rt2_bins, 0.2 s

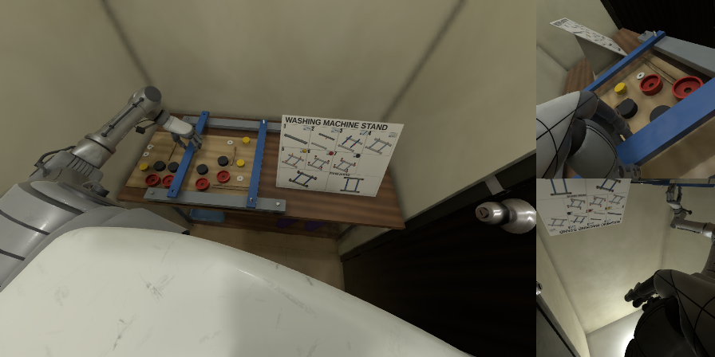R 80 -290 192, 44 -35 82, 52 85 9, 104, tips 9 -10 133, 25 112 135, 7 113 135, -11 113 131. L 498 552 81, 0 1 -100, -28 96 1, 30, tips 15 -28 134, 25 -73 136, 6 -74 135, -12 -74 131. Base. Camera 115 29 718, 49 20 -85, 38 -93 0

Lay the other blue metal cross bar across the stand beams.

0 128 128 128 128 128 128 0 128 128 128 128 128 128 128 128 128 128 128 128 128 127 140 128 128 128 219 127 129 130 128 126 128 129 127 128 128 128 128 128 128 128
